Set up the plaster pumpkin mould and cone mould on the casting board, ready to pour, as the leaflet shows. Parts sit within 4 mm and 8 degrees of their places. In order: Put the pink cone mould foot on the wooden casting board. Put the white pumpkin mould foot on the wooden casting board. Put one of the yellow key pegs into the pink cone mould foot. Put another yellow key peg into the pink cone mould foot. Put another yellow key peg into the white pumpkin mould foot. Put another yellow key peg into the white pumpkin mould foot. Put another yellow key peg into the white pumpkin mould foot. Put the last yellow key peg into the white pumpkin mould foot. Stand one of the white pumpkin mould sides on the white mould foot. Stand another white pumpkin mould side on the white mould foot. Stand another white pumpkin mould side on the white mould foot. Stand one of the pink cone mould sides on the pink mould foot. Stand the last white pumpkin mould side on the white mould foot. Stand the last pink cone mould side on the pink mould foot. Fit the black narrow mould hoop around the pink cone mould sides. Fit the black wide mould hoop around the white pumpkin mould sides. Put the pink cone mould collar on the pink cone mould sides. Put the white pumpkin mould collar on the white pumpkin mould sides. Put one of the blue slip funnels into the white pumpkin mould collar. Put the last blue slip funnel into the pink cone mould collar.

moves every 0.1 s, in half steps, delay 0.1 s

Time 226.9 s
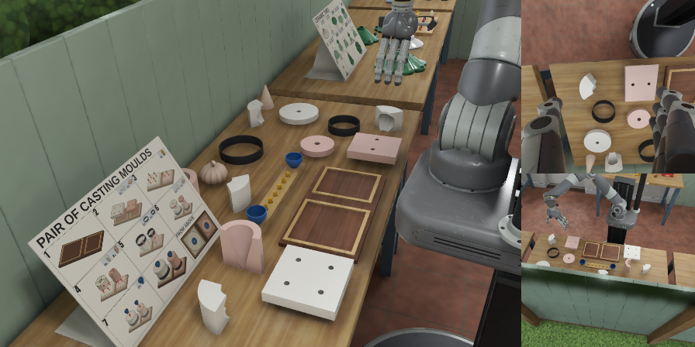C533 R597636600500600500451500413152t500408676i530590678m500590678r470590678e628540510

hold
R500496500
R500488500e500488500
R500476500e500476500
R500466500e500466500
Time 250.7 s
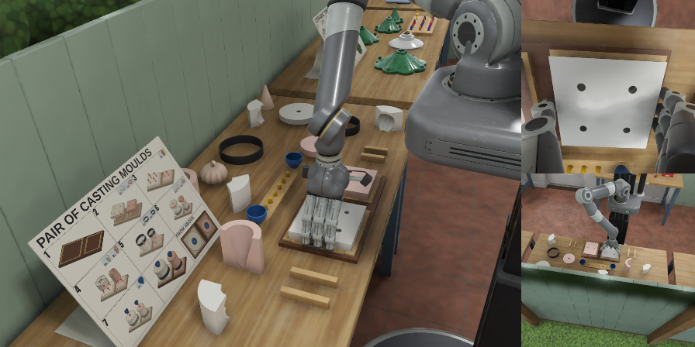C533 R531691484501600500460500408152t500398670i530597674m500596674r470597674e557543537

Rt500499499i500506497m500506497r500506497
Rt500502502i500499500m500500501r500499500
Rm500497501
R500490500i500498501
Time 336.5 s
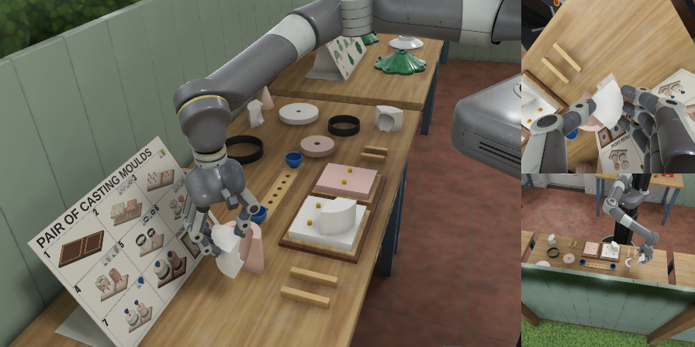C533 R475650434502600501407503463043t500468675i530529677m500534678r470529677e548557497

R560474579
R562482579
R564492579e571486559
R564500579
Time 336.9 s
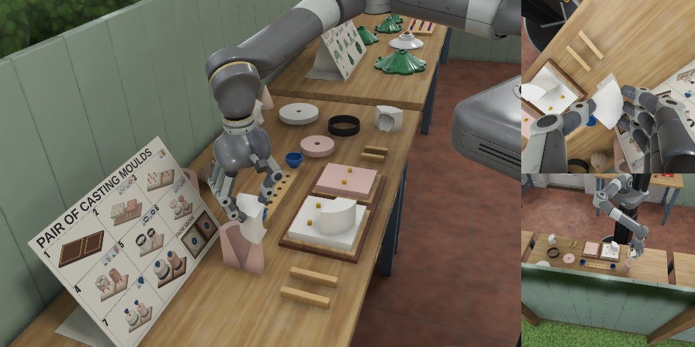C533 R488645452503600501407503463043t500468675i530529677m500534678r470529677e564553512

R562510579
R563520577e574498545
R563534571e572512541
R557544561e563516533
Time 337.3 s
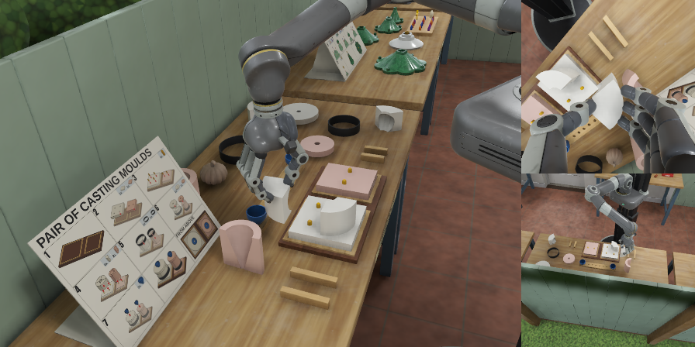C533 R502649469503600501407503463043t500468675i530529677m500534678r470529677e581554522

R546548542e545518522
R535546528e533518516
R533538518e526518511
R533528514
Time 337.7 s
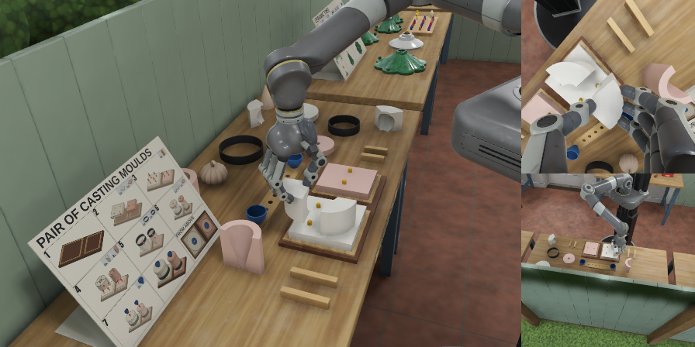C533 R512659477503600501407503463043t500468675i530529677m500534678r470529677e589558527

R534522512
R526518509
R514510507
hold
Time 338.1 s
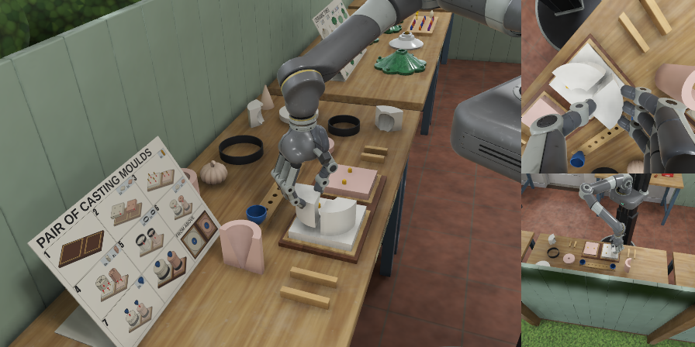C533 R518664480503600501407503463043t500468675i530529677m500534678r470529677e594559528

hold
hold
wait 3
R502500500500500502500
R506502502
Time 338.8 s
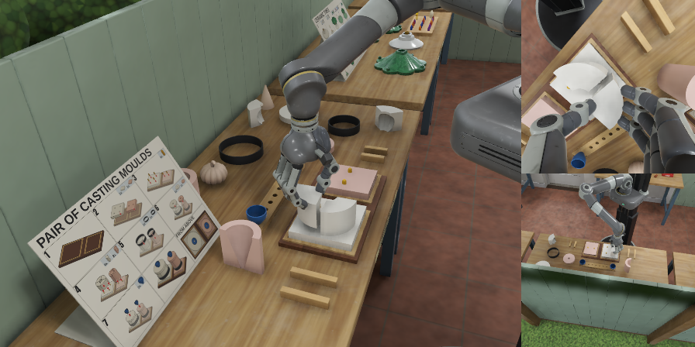C533 R518664480503600501407503463043t500468675i530529677m500534678r470529677e594559528

R510502502500500504500
R510504504
R510504502500500504500
R508506502500500506500
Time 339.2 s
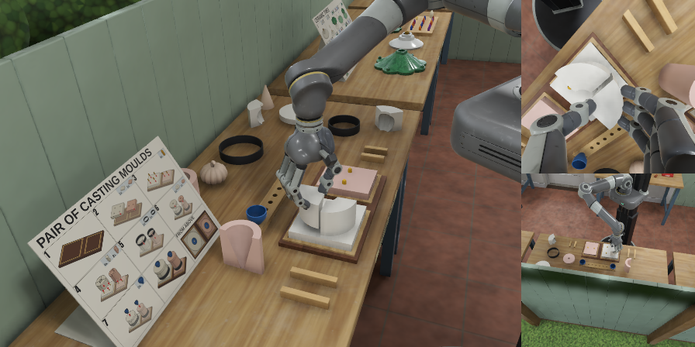C533 R520665481500600501407501463043t500468675i530529677m500534678r470529677e597560529

R506506502
R504508500
R500510500
R500510500
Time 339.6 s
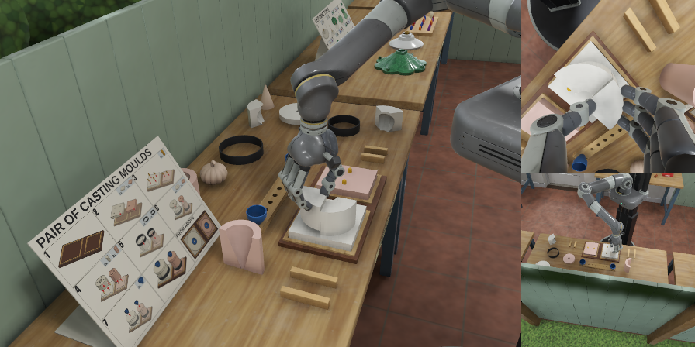C533 R521668481499600501407499463043t500468675i530529677m500534678r470529677e599561530

R500508500e500514500
R500508500
R500508500
R500508500
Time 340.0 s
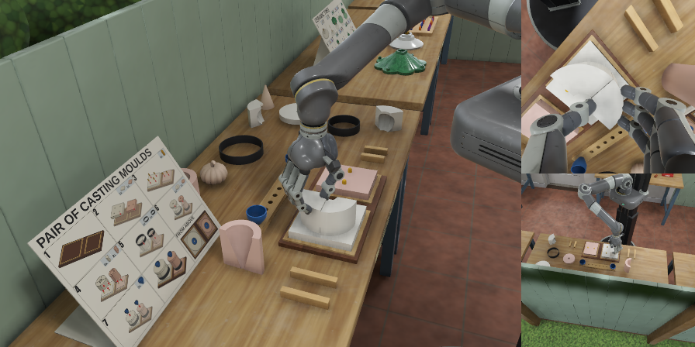C533 R521670481499600501407499463043t500468675i530529677m500534679r470529677e599563530

R500506500
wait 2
R500504500t500505499i500498500m500493499r500498500
Rt500499500i500499500m500499500r500499500
Rt500498500i500502500m500502500r500502500
R502504500t500498500i500503500m500503500r500503500
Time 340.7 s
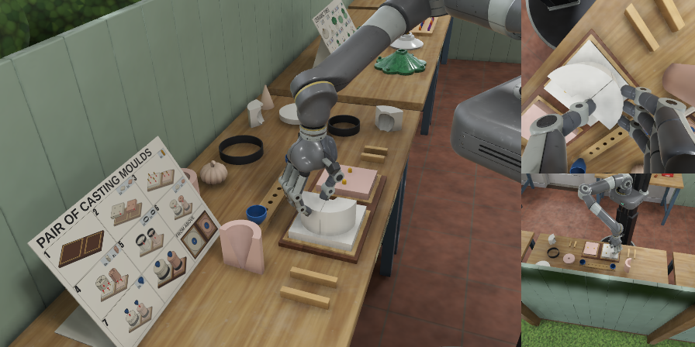C533 R521670481498600501407499463045t500466675i530529677m500535679r470529677e599564530

Rt500497500i500504500m500504500r500504500
Rt500495500i500507500m500505500r500507500
Rt500495500i500507500m500503499r500507500
Rt500496501m500501500
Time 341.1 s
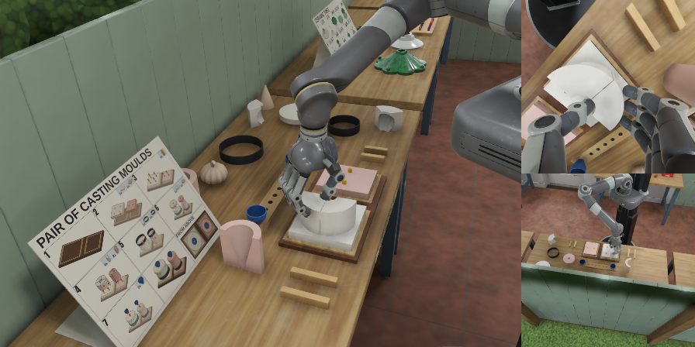C533 R521671481499600501407499463054t500463675i530535677m500539679r470535677e599564530

R500498500t500495501i500505501m500501500r500505501
R500484500t500495501m500502500
R500468500
R500448500t500498500
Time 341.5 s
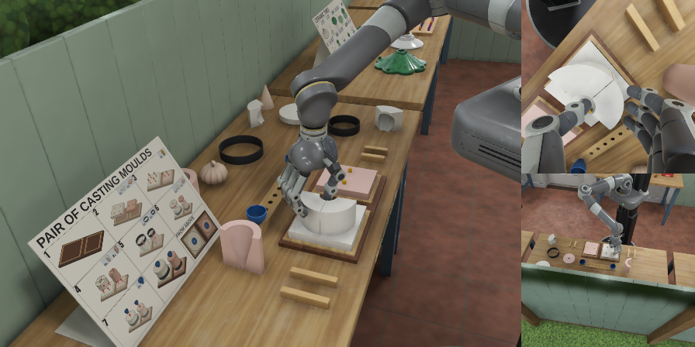C533 R521669481498600501407499463060t500458676i530541678m500541678r470540678e599561530

R500438500498500498500e504464498
R500450500e504474498
R500470500e502484498
R500486500500500498500e500494500
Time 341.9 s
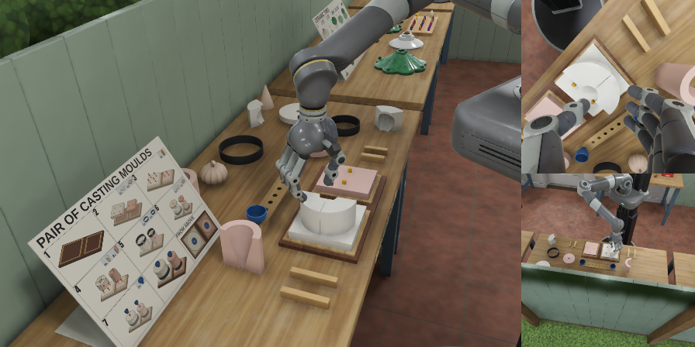C533 R521657481499600500407499463062t500456676i530541678m500542678r470541678e601555530

R500494500e498498500
hold
hold
B500500499
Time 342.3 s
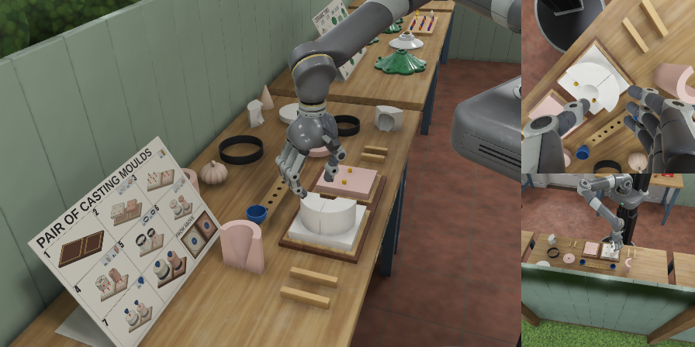C533 R521656481500600500407500463062t500456676i530541678m500542678r470541678e600555530

B504500493
B510500480
R500502504 B517500466
B523499454
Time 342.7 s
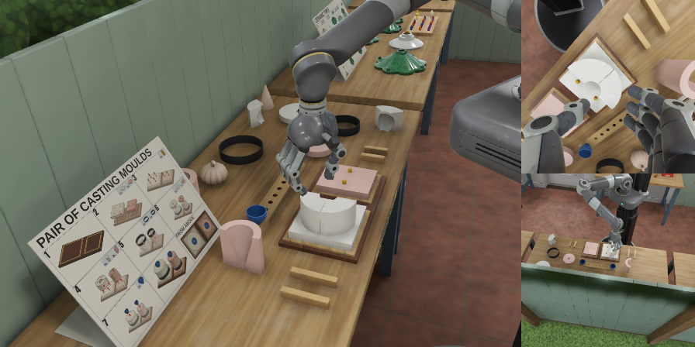C533 R521656485500600501406500466062t500456676i530541678m500542678r470541678e602555532

R502500504 B528499444
B532498437
B535498431
B536498428
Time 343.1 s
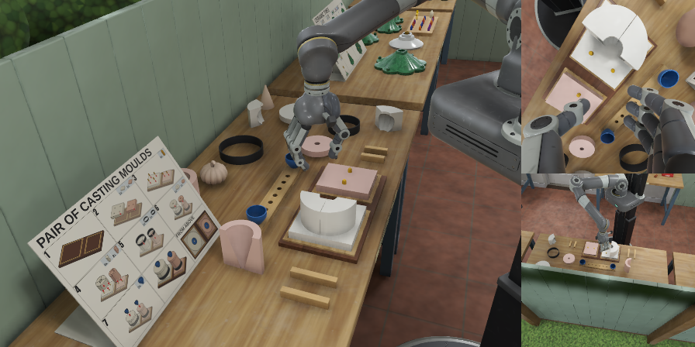C533 R528656514500600501402500482062t500456676i530541678m500542678r470541678e615555546

B536498428
B534498431
B530498438
B526498448
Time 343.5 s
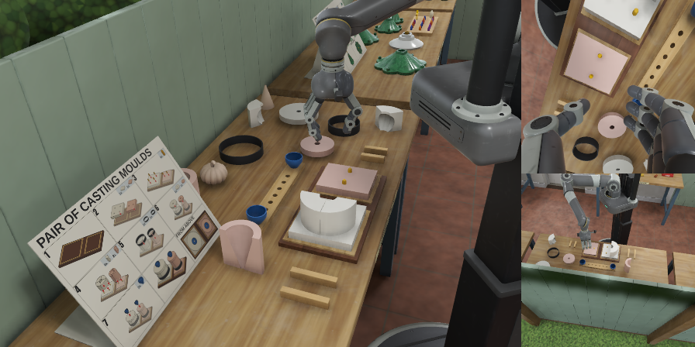C533 R545656552500600500400500506062t500456676i530541678m500542678r470541678e639555563

B521499459
B514499473
R498500498 B507500485
R496498496 B506500495
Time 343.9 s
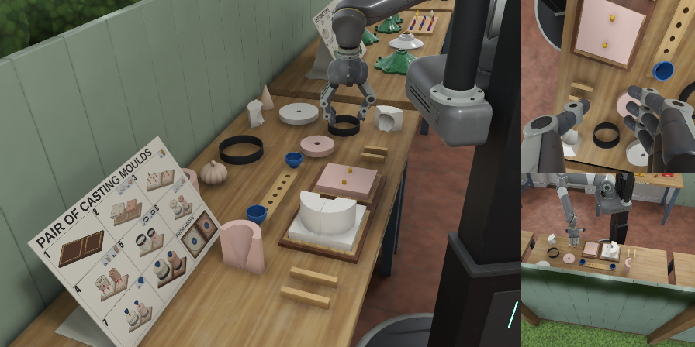C533 R555656568500600500401500517062t500456676i530541678m500542678r470541678e649555567

B513500499
B526500500
B538500501
B548500502
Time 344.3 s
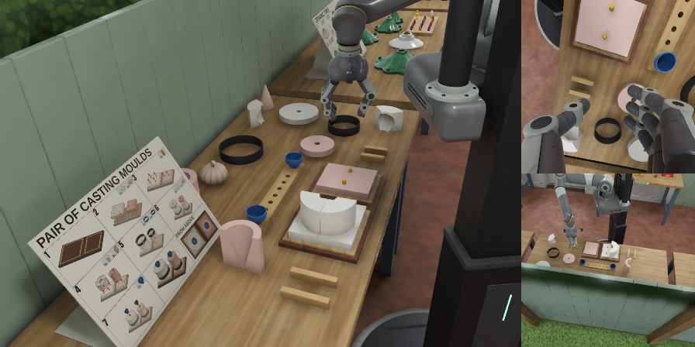C533 R555656575500600501402500518062t500456676i530541678m500542678r470541678e648555578

B556500502
B560500502
B561500501
B559500501
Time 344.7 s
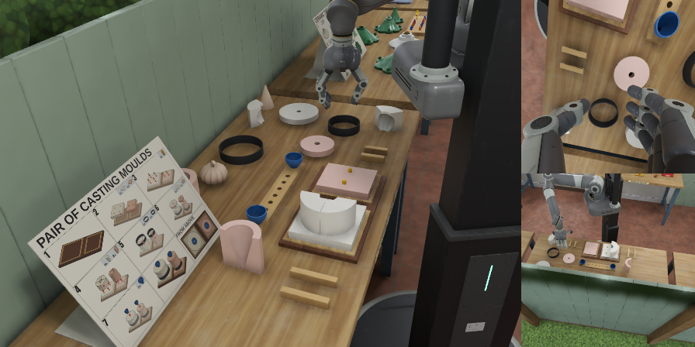C533 R553656601500600500401500517062t500456676i530541678m500542678r470541678e646555604

B555500501
B548500500
B538500500
B525500500
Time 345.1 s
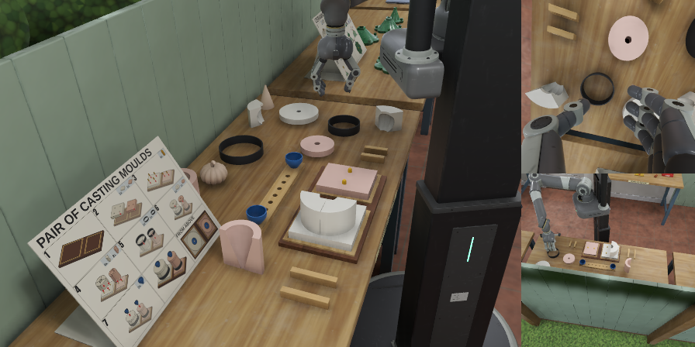C533 R552656624500600500401500517062t500456676i530541678m500542678r470541678e645555625

B512500500
hold
hold
hold
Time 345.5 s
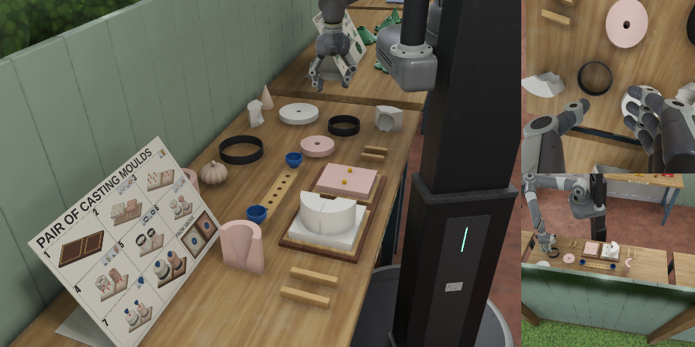C533 R552656628500600500401500517062t500456676i530541678m500542678r470541678e645555628

hold
R484492503 B500500500
R464484508
R431490517500502498500e435502517
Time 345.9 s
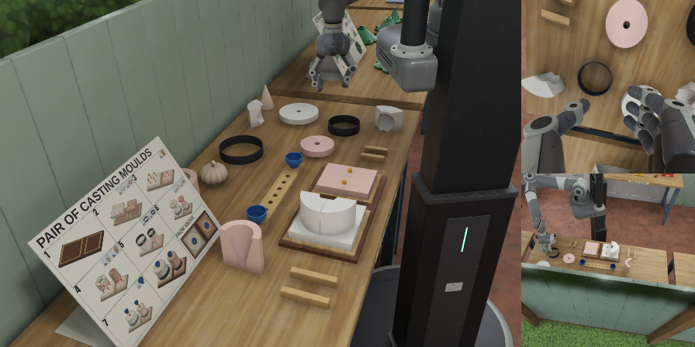C533 R549655628500600500401500517062t500456676i530541678m500542678r470541678e641554629

R403500526e405516522
R386512531498504498500e389524519
R380520533e379530512
R380526533500504500500e380532502
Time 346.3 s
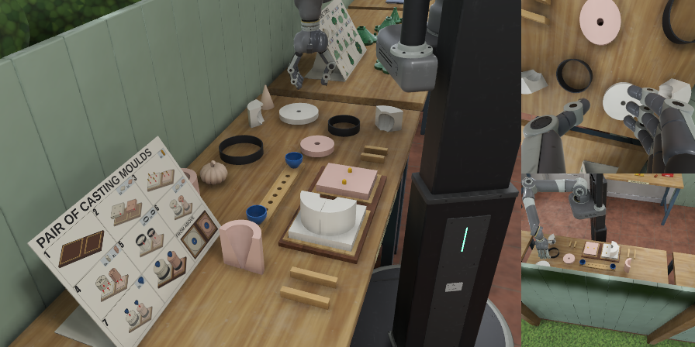C533 R528656634502600499402502519062t500456676i530541678m500542678r470541678e617559633

R382530535502504500500e380534494
R384536535e385538485
R388540537502502500500e383536475
R400544535502504500500e385544469
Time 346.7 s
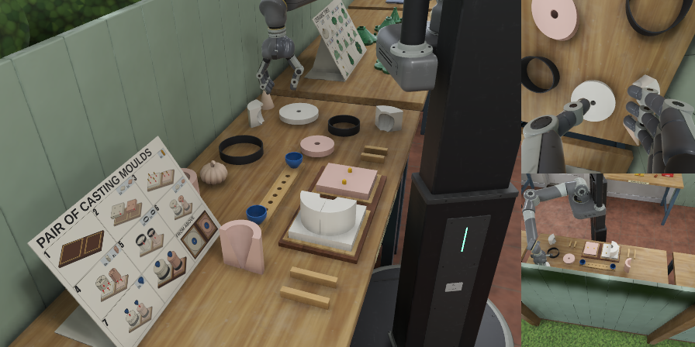C533 R502663642503600498402504521062t500456676i530541678m500542678r470541678e590567629

R410542534e398542463
R433534525502502502500e426534465
R457522518e447524474
R481514511
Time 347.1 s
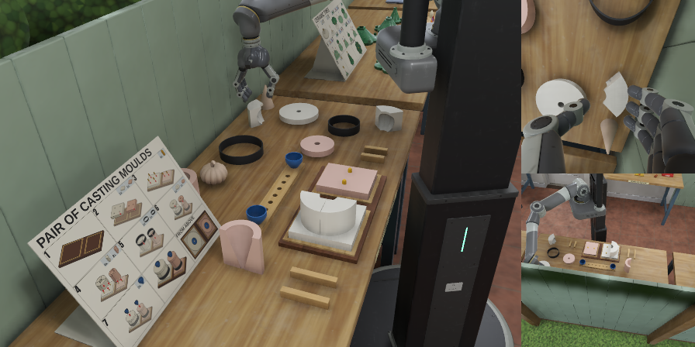C533 R484671648504600498403505523062t500456676i530541678m500542678r470541678e571574621

R496506506
hold
hold
hold
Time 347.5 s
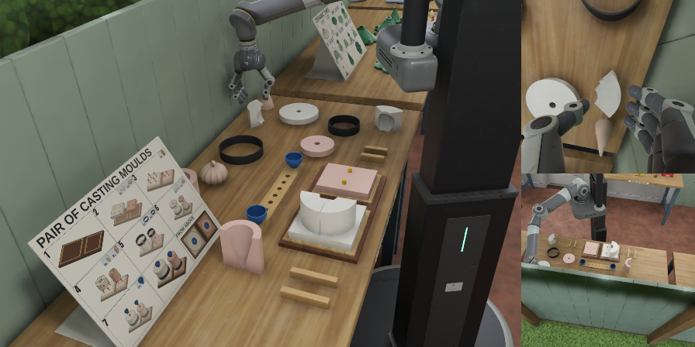C533 R483672649504600499403504524062t500456676i530541678m500542678r470541678e570575621

hold
R500500500
hold
hold
R500510498500502500500
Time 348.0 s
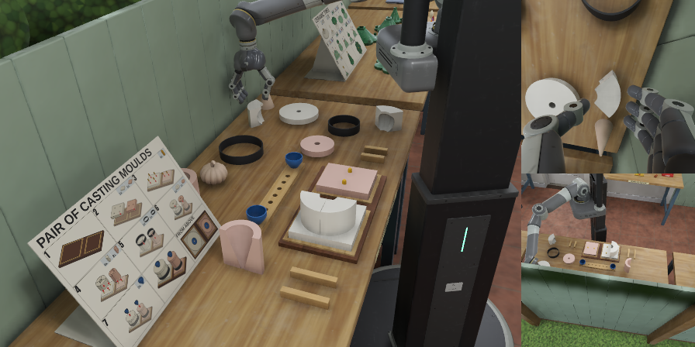C533 R483672649503600499403503523062t500456676i530541678m500542678r470541678e571575621

R502522496
R502530496500502500500
R500530498
R500524500
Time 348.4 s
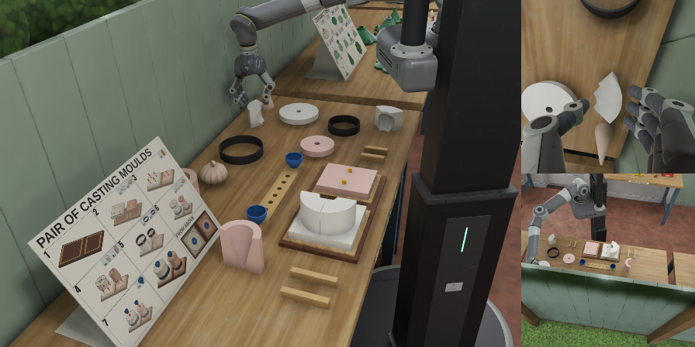C533 R483678648503600499403504525062t500456676i530541678m500542678r470541678e570578620

R500516500
R500508500
hold
hold
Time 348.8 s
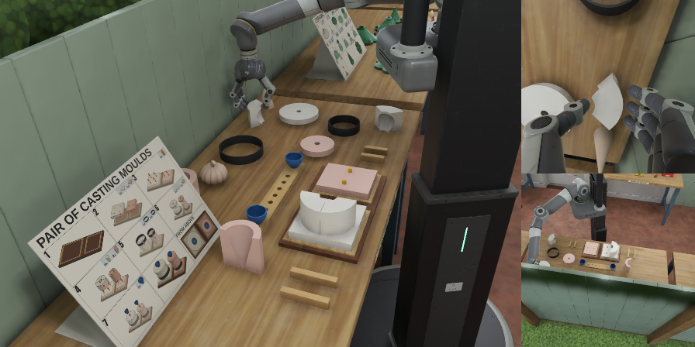C533 R483681648503600499403504525062t500456676i530541678m500542678r470541678e569579619

Rt500504500i500495500m500496500r500495500
R502498500t500512500i500487500m500488500r500487500
Rt500512500m500488500
Rt500502500i500499500m500499500r500499500
R502500500t500503499i500500499m500499499r500500499
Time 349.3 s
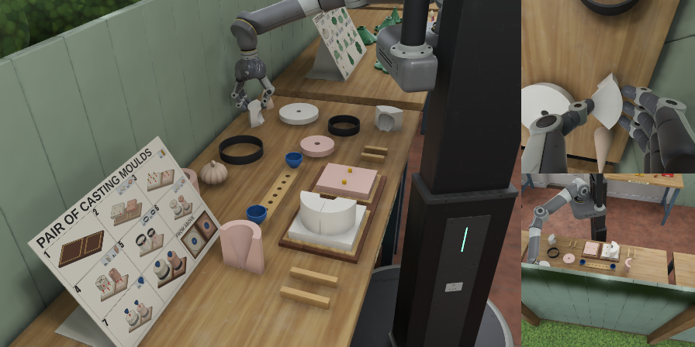C533 R483680649503600499403503525048t500464676i530532678m500535679r470531678e569579620

Rt500508497i500498498m500496498r500498498
Rt500512496i500495498m500493498r500495498
hold
Rt500511497i500494499m500490498r500494499
Rt500510498
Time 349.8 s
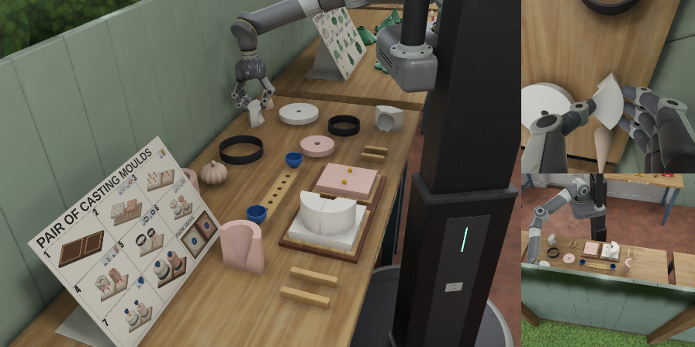C533 R483680649503600499403503525044t500468675i530530677m500535678r470529677e569579620

hold
Rm500490498
Rt500511497
hold
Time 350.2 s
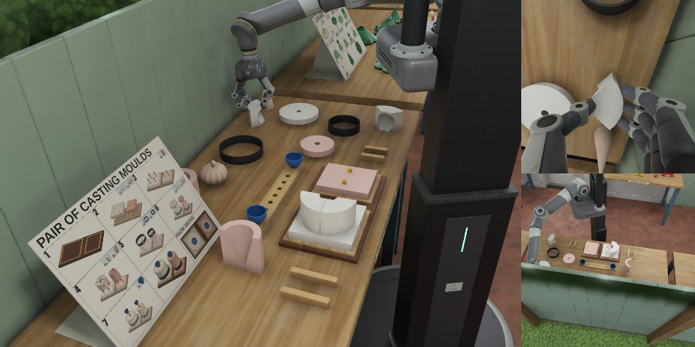C533 R483680649503600499403503525044t500467675i530529677m500534678r470528677e569579620

hold
R512484495500504500500
R527468485500512500500
R545452472500526500500e564470535
R558444457500538500500e582472538
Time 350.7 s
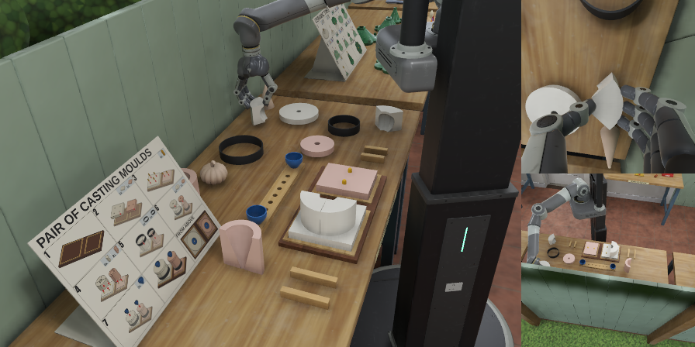C533 R488675645503600499406503535044t500467675i530529677m500534678r470528677e578575625

R563442445500546502500e591468534
R563444433498552502500e585470526
R560450423498552500500e571476519
R554456418498552500500e557484513
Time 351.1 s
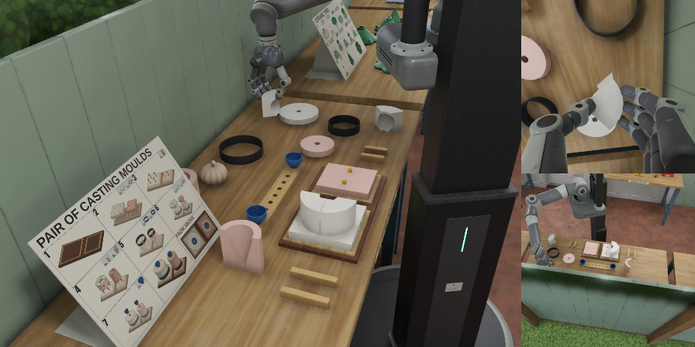C533 R502663631501600499426501567044t500467675i530529677m500534678r470528677e597568631

R550460414498552498500e552490510
R546460410500552500500e544494506
R544470404500552500500e536506504
R538468404500552500500e520506501
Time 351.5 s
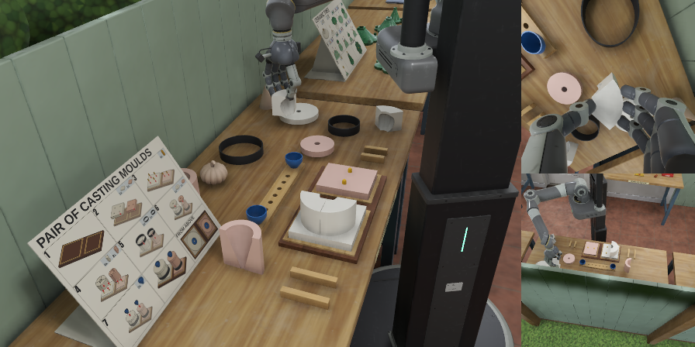C533 R512654611499600500458500591044t500467675i530529677m500534678r470528677e608567632

R537480402498550498500e512516501
R530486405498546498500e504520500
R523498427498532498500e494522498
R512508451500518500500
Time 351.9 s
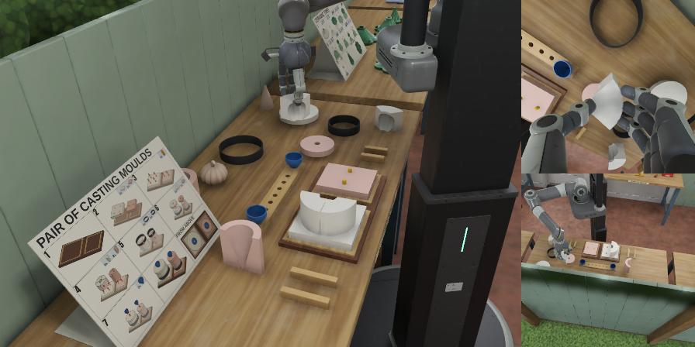C533 R519651593500600500487500599043t500467675i530528677m500534678r470528677e609570632

R505510476500508500500
R502504492
hold
hold
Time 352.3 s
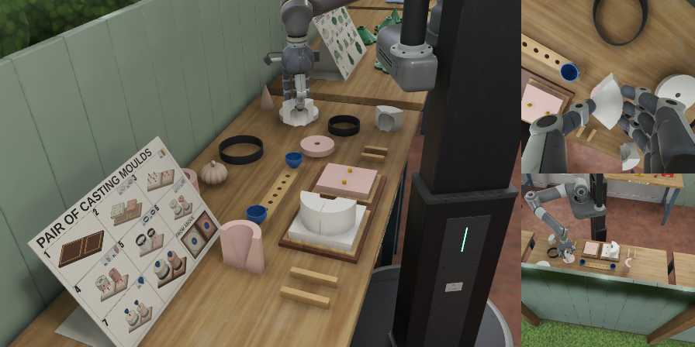C533 R520653589500600500493500600043t500467675i530528677m500534678r470528677e608573632

hold
B500500505
B501500514
B502500526
B503500536
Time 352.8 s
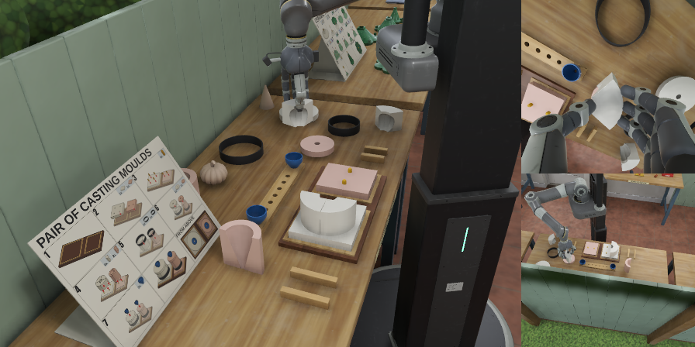C533 R518653586500600500490500600044t500467675i530528677m500534678r470528677e604573632

R498498498 B504500546
B505500554
B505500562
B506500568
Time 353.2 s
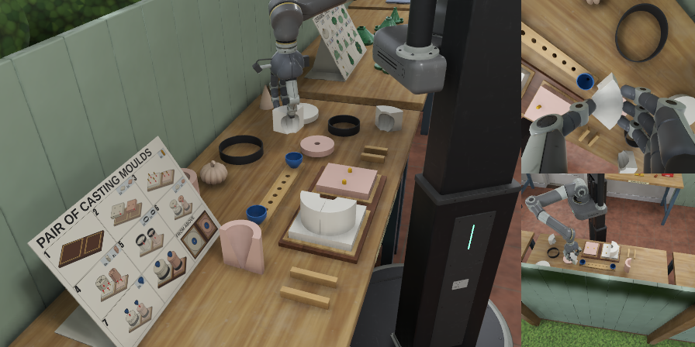C533 R509653573500600500475500597043t500467675i530528677m500534678r470528677e585573630

B506500573
B506500576
R500500498 B507500577
B507500578
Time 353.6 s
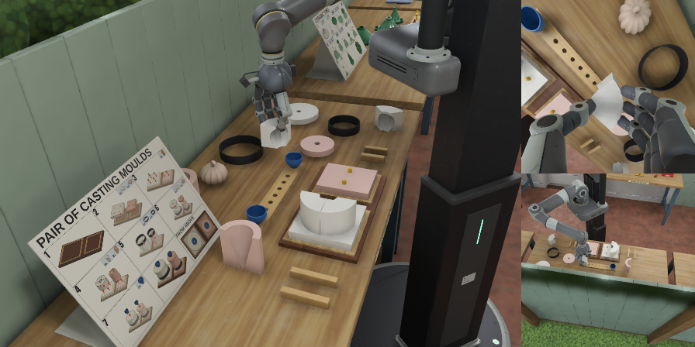C533 R500653550500600500454500589043t500467675i530528677m500534678r470528677e560573623

B506500577
B506500573
B506500568
B506500563
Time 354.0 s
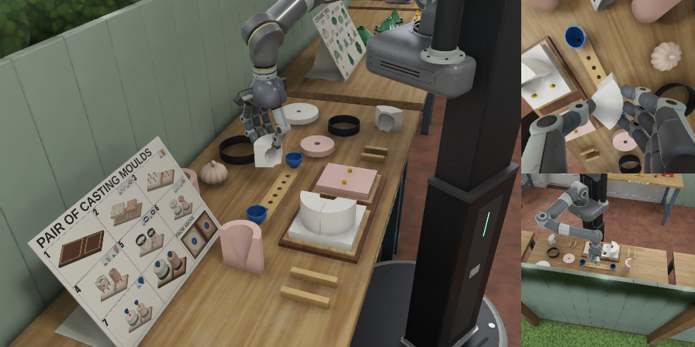C533 R496653525500600500435500576043t500467675i530528677m500534678r470528677e538573611

R500498502 B505500556
B504500548
B503500538
B503500527
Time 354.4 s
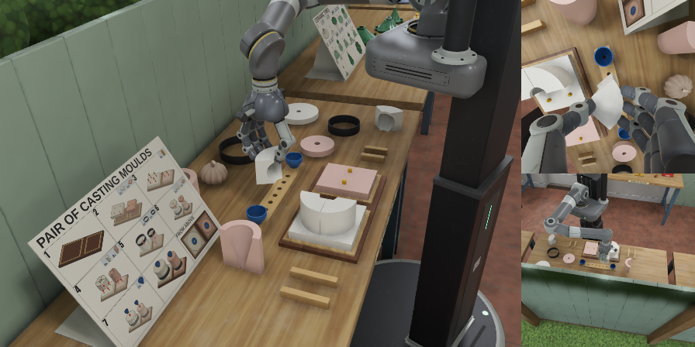C533 R496653507500600500424500565043t500467675i530528677m500534678r470528677e525573600

R500498502 B502500516
R500498504
hold
hold
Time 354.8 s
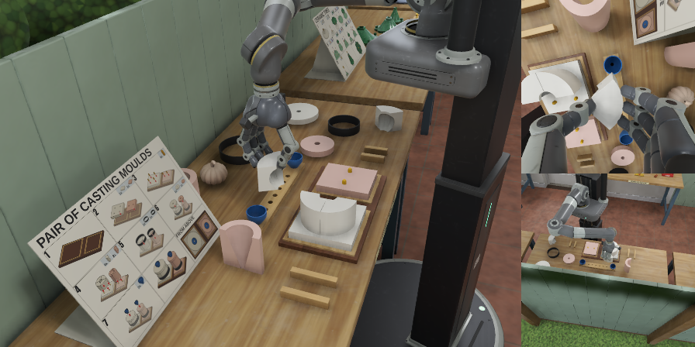C533 R496653503500600500421500561043t500467675i530528677m500534678r470528677e523573598

hold
R502496500500502500500 B500500500
R516486505500510500500
R532478511498522500500
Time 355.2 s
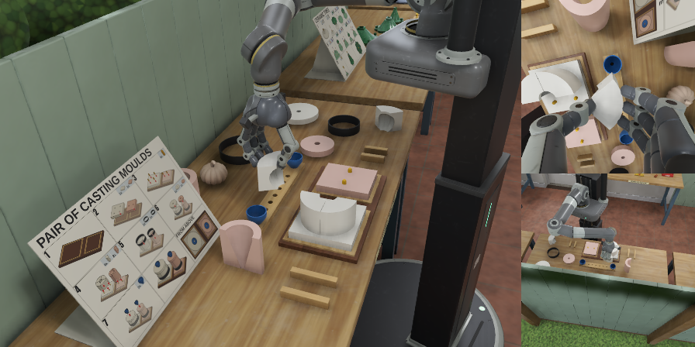C533 R497652503500600500422500563044t500467675i530528677m500534678r470528677e524573598

R557480517498540498500
R581490520498552496500e536536536
R591512516498556498500
R586530508496550498500
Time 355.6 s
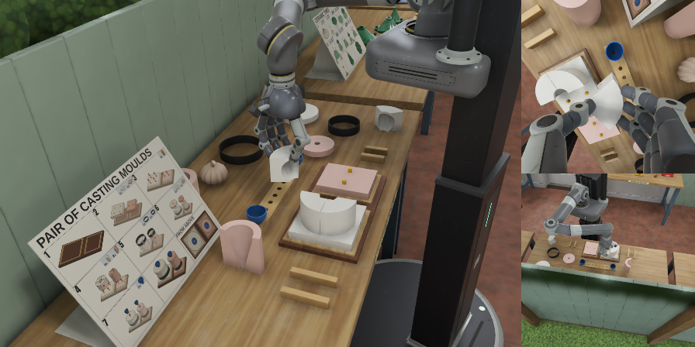C533 R509649507501600498442502581044t500467675i530528677m500534678r470528677e529577604

R562542493498530498500
R537546480
R523540469
R518530465
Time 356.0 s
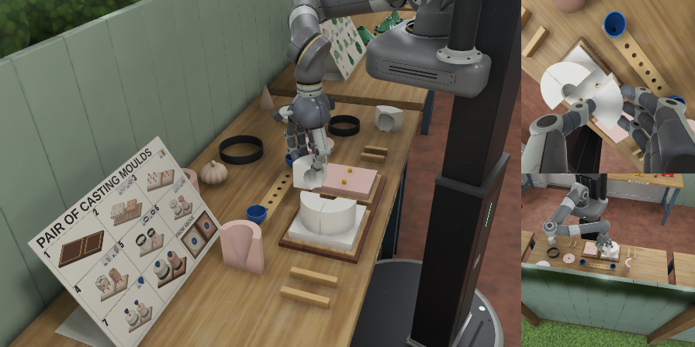C533 R523659505501600497463504593043t500467675i530529677m500534678r470528677e532588604

R513524469e481528469
R511520474
R507510484
hold
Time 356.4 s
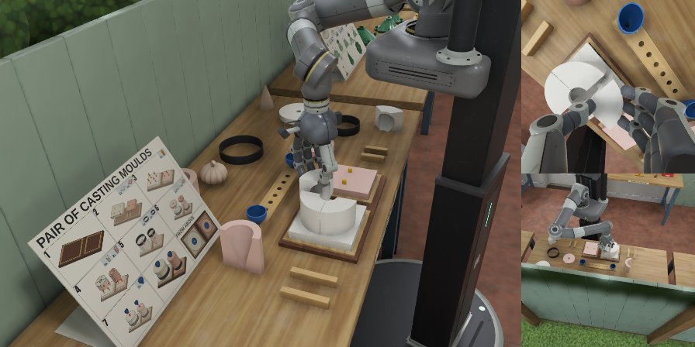C533 R526664499501600497463503593043t500467675i530529677m500534678r470528677e530593599

Rt500510498i500495499r500495499
hold
hold
hold
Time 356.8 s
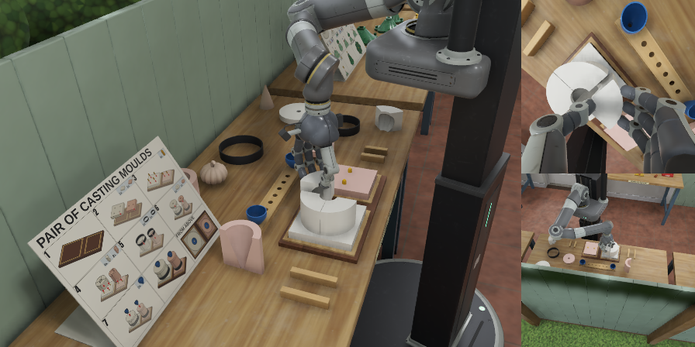C533 R526664498501600497463503593044t500467675i530528677m500534678r470528677e529593599

hold
R500500498
R502502494e490490490
R504502490502500500500e483484485
R502502490e481480483
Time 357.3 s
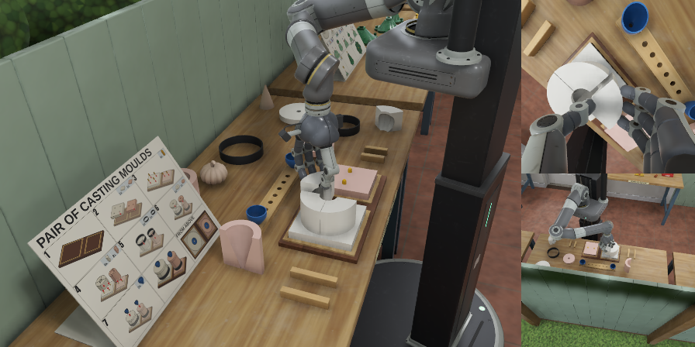C533 R526665497501600497463503593044t500467675i530528677m500534678r470528677e527591597

R502506492e487486487
R502508496502502500500e492498492
R500508498
R500510500
